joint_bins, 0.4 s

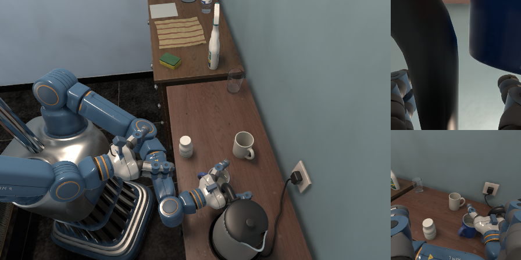R joints -12 6 -2 134 -55 -33 111, 470 -14 313, 68 69 -23, 71 -70 0, 115, tips 0 -72 116, 15 70 117, -15 70 117. L joints 6 112 92 61 149 98 -8, 699 32 143, 75 66 -2, -66 75 1, 105, tips 0 65 117, 15 -62 119, -15 -62 119. Torso joints 119. Camera 660 -314 899, -14 55 -82, 97 25 0

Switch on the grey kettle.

128 128 128 128 128 128 128 255 128 128 128 128 128 128 128 128 128 155 131 118 184 127 131 112 187 128 119 129 128 137 129 128 135 129 128
